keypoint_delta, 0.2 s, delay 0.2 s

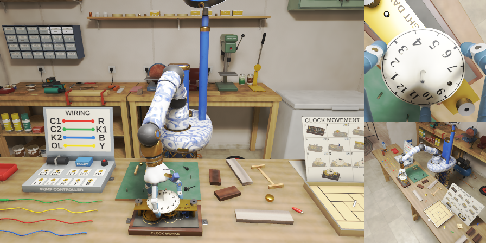R -71 569 647, 16 97 -15, -93 10 -34, 103, tips 0 -65 147, 52 30 147, -45 27 147. Base. Camera 651, 0 38 93, 100 0 0

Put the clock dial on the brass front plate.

R500502500486502496513499505t501504501i495493501m497502501 B500500500
